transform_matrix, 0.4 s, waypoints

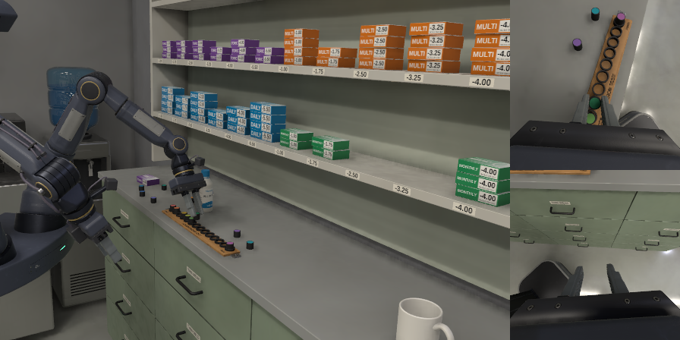R 489 -276 95, 32 38 -87, 76 -65 0, 42. L 578 177 57, 39 -29 -88, -60 -80 0, 21. Camera 941 -1275 548, -12 97 -23, 99 13 4
right matrix: 0.566 0.759 0.322 0.489 0.657 -0.651 0.379 -0.276 0.498 -0.003 -0.867 0.095; gripper: 0.042
left matrix: 0.700 -0.598 0.389 0.578 -0.525 -0.801 -0.286 0.177 0.483 -0.004 -0.876 0.057; gripper: 0.021

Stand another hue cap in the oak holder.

right matrix: 0.567 0.758 0.323 0.489 0.657 -0.652 0.378 -0.276 0.497 -0.002 -0.868 0.095
left matrix: 0.700 -0.598 0.389 0.578 -0.526 -0.801 -0.286 0.177 0.483 -0.005 -0.876 0.042; gripper: 0.009
